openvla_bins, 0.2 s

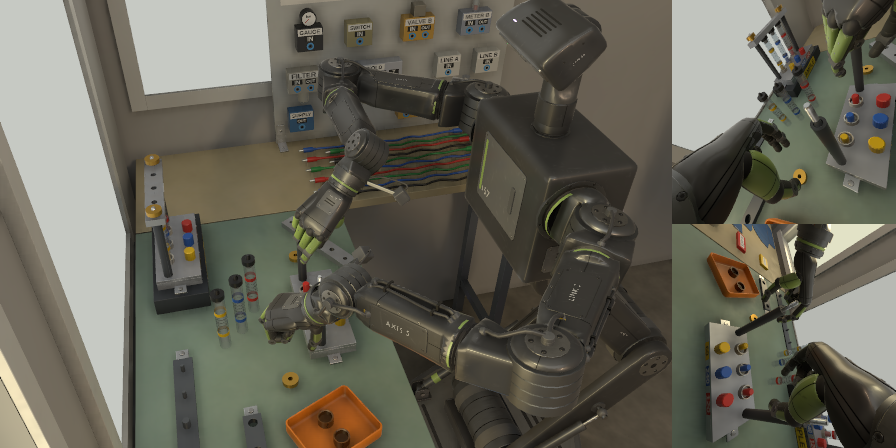R -45 52 1238, -31 64 70, -51 51 -69, 24, tips 15 20 124, 15 74 125, 7 43 73, -10 41 65, -22 40 57. L -70 198 1113, 0 73 69, 89 31 -33, 48, tips 15 -15 124, 24 -78 125, 6 -79 125, -10 -40 66, -21 -39 59. Base. Camera 959, 0 -78 -63

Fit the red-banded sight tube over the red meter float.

130 95 118 128 128 128 63 128 128 128 128 127 128 128 128 128 128 128 128 128 128 129 116 104 134 125 130 132 112 128 128 129 128 128 129 128 128 129 128 128 127 128 128 127 128 128 128
